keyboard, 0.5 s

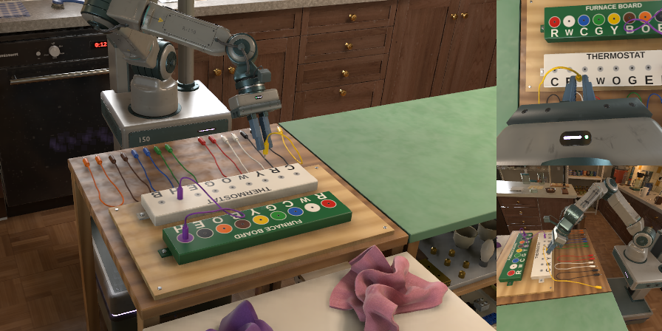R 70 660 1286, 27 84 -48, -87 0 -49, 11. Base. Camera 770, 2 49 87, 100 -5 0

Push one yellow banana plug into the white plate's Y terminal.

> d2 f27 s31 k1 l1 x11
